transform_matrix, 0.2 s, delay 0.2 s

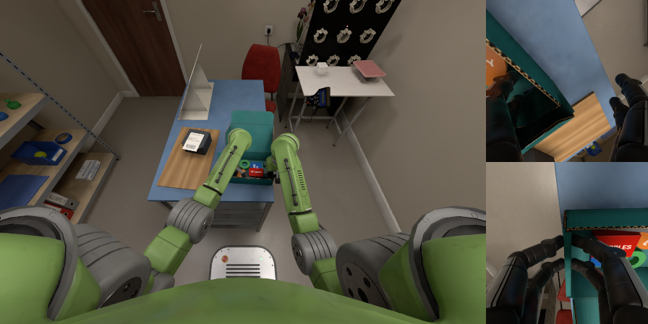R 474 -140 906, 17 -1 -99, 6 100 0, 3, tips 18 -8 145, 18 10 146, -18 10 145, -18 -8 146. L 438 92 889, -20 31 -93, -75 56 35, 126, tips 19 71 146, 18 -71 147, -18 -71 147, -18 71 147. Base. Head 0 57. Camera 102 0 1574, 54 0 -84, 0 -100 0
right matrix: -0.983 0.063 0.172 0.474 0.062 0.998 -0.008 -0.140 -0.172 0.003 -0.985 0.906; gripper: 0.003; thumb: 0.018 -0.008 0.145; index: 0.018 0.010 0.146; middle: -0.018 0.010 0.145; ring: -0.018 -0.008 0.146
left matrix: -0.628 -0.753 -0.197 0.438 -0.768 0.558 0.314 0.092 -0.126 0.348 -0.929 0.889; gripper: 0.126; thumb: 0.019 0.071 0.146; index: 0.018 -0.071 0.147; middle: -0.018 -0.071 0.147; ring: -0.018 0.071 0.147
base: 0.000 0.000 0.000
head: 0.002 0.998

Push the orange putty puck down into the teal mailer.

right matrix: -0.984 0.061 0.170 0.473 0.061 0.998 -0.008 -0.140 -0.170 0.002 -0.985 0.901; gripper: 0.000; thumb: 0.018 0.021 0.126; index: 0.019 -0.035 0.112; middle: -0.017 -0.032 0.112; ring: -0.017 0.034 0.114
left matrix: -0.628 -0.754 -0.194 0.443 -0.768 0.559 0.312 0.082 -0.127 0.345 -0.930 0.889; ring: -0.018 0.070 0.147
